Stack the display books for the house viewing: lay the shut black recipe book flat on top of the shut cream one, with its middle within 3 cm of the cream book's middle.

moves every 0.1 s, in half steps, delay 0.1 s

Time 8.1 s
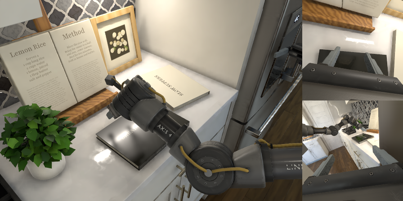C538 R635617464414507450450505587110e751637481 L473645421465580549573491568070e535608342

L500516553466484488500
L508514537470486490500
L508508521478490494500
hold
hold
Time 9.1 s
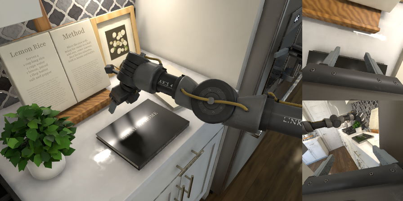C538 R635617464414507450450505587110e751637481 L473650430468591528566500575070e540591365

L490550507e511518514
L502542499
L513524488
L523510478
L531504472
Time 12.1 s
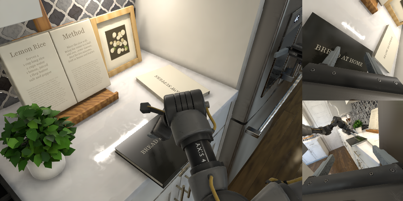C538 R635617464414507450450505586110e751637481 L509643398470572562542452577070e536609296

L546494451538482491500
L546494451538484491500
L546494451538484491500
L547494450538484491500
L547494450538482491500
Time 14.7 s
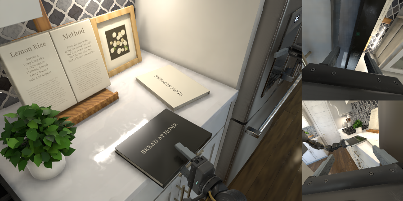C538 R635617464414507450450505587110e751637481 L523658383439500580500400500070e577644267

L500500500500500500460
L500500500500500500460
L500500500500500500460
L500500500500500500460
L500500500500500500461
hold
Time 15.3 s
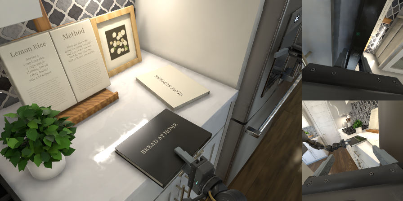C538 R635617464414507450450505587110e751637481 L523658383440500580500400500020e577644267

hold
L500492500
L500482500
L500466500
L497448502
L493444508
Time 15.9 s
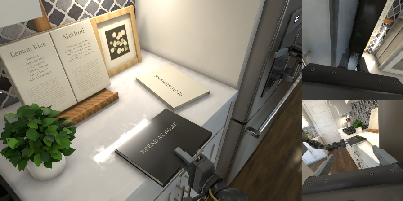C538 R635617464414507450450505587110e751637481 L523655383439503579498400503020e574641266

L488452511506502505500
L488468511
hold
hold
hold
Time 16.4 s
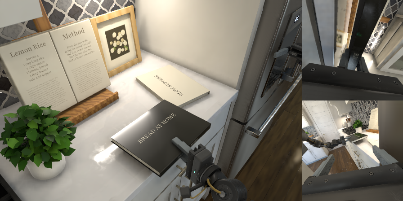C538 R635617464414507450450505587110e751637481 L520648385440502580499400501020e571639267

hold
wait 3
L503494500
hold
hold
hold
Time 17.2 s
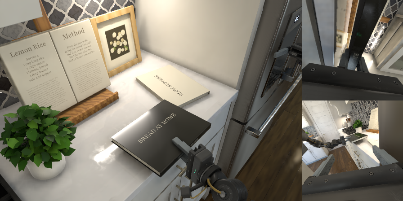C538 R635617464414507450450505587110e751637481 L521648385440502580499400501020e572640267

L508494511
L518492527503502500500
L533488558503506500500
L545482581503510500500
L554482599500512500500
L555482606499512498500
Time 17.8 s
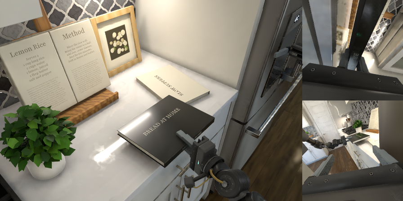C538 R635617464414507450450505587110e751637481 L527646397443504582498400503020e571648278

L551484609499510498500
L549484613502512499500
L545488614502512499500
L541488614500512497500e489520606
L536492615498512497500e487512607
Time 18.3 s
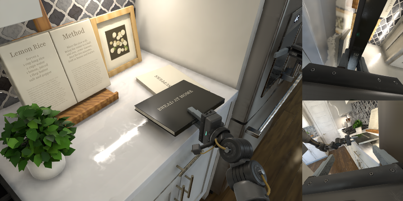C538 R635617464414507450450505587110e751637481 L537644421450508586495400507020e571656298

L531490612499514498500
L523496595500512500500
L516500571502508499500
L511508542
L506512521
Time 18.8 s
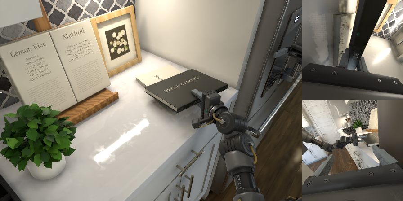C538 R635617464414507450450505587110e751637481 L544644446459513590493401511020e568657321

L502516506
L501516502
L502508499
hold
hold
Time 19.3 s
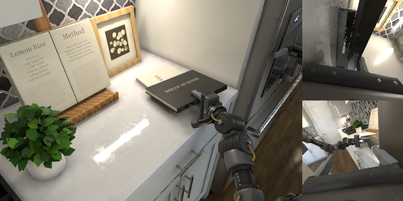C538 R635617464414507450450505587110e751637481 L544648449459513591492401511020e570659323

hold
hold
L500496497
hold
hold
L500498497500500500540
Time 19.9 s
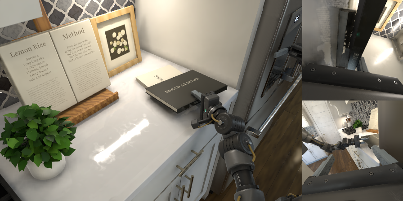C538 R635617464414507450450505587110e751637481 L544648448460513591492401511020e570659323

L500498497500500500540
L500498497500500500540
L502500499500500500540
L502500499500500500538
hold
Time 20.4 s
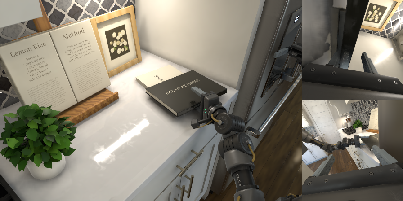C538 R635617464414507450450505587110e751637481 L544648448460513591492401511060e570658323

hold
hold
L500500497501500502500
L504498495505500506500
L513498488507500510500
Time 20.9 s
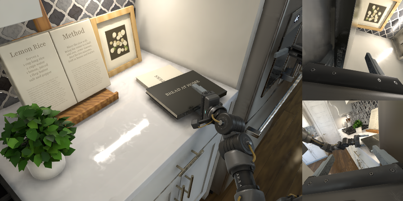C538 R635617464414507450450505586110e751637481 L545647448459511591494401509076e570659322

L526500481
L535500476498500501500
L536498475492500496500
L540496477485500494500
L542492476481500492500
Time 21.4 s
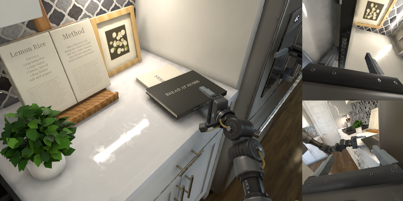C538 R635617464414507450450505586110e751637481 L551647443459512591495401511076e574661319

L535486484478500491500
L518476494480500490500
L499476508484500492500
L486484518489500496500
L480496527493500498500
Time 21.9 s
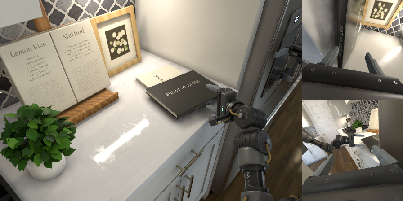C538 R635617464414507450450505587110e751637481 L557643441461528588488404525076e570659322

L477498532495500496500
L470498543493500498500
L461500554492502496500
L455500564490502497500
L454502565489500496500
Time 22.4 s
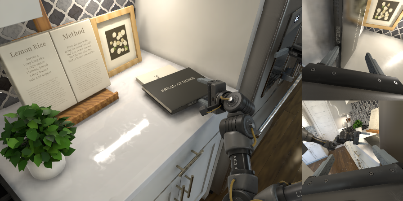C538 R635617464414507450450505587110e751637481 L548643453462535585486406532076e562651334

L460502560489500496500
L466500545
L479500528496500498500
L490500513
hold
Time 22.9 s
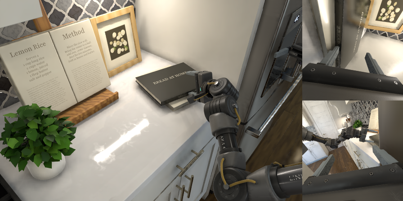C538 R635617464414507450450505587110e751637481 L542643462463541583483409537076e560647344

hold
L505498494
L515494486
L530490467
L541486452
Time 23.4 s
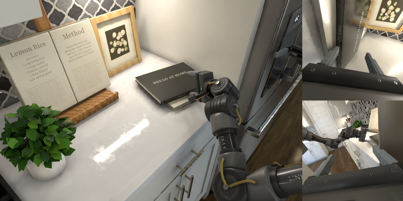C538 R635617464414507450450505587110e751637481 L543642461463541583483409537076e560647344

L544486439
L538490437
L524496449
L515500466
L508500484
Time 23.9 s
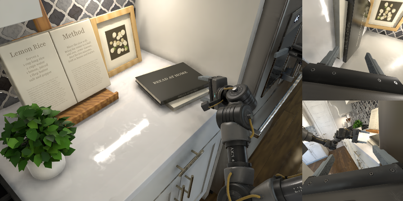C538 R635617464414507450450505586110e751637481 L552640447463541583483409537076e561651334

L502500493
hold
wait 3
L498500501
hold
hold
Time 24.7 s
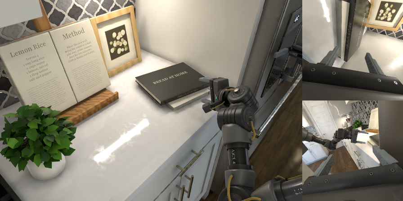C538 R635617464414507450450505586110e751637481 L552640447463541583483409537076e561651333

hold
hold
hold
hold
hold
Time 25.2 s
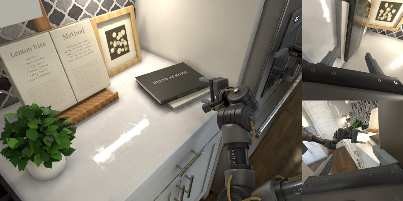C538 R635617464414507450450505587110e751637481 L552640447463541583483409537076e561651333

hold
hold
hold
hold
hold
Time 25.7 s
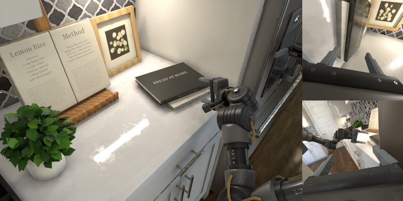C538 R635617464414507450450505587110e751637481 L552640447463541583483409537076e561651333

done
